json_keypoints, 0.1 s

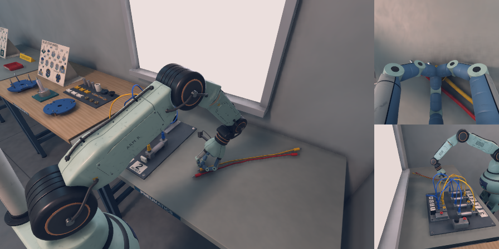R 452 -85 16, -44 30 -85, 70 -48 -53, 0, tips 0 -8 134, 7 3 134, -6 2 132. Base. Camera -60 -370 693, 65 46 -60, 57 -82 -1
{"arm": {"points": [504.6, -120.5, 117.7, 445.1, -80.2, 21.1, 459.2, -89.7, 10.6], "thumb": [0.0, -8.3, 133.6], "index": [6.5, 3.5, 134.0], "middle": [-6.3, 2.0, 132.4]}, "base": [0.0, 0.0, 0.000]}

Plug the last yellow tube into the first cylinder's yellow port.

{"arm": {"points": [509.4, -112.4, 114.7, 449.9, -72.0, 18.1, 463.9, -81.5, 7.6], "thumb": [0.0, -5.3, 130.7], "index": [1.7, 0.5, 130.0], "middle": [-2.2, 1.1, 130.5]}, "base": [-0.1, -0.1, 0.000]}
